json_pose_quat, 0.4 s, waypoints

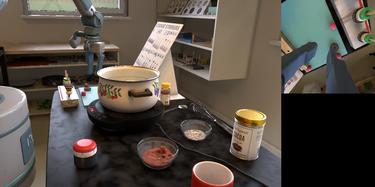R 408 457 115, -6 5 -100, -73 68 7, 28. Base. Camera 284 -710 397, 29 90 -32, 95 -30 2
{"arm": {"position": [0.408, 0.457, 0.115], "rotation": [0.017, 0.401, -0.915, -0.032], "gripper": 0.028}, "base": [0.000, 0.000, 0.000]}

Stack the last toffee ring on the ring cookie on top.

{"arm": {"position": [0.461, 0.471, 0.068], "rotation": [0.005, 0.379, -0.925, -0.018]}}
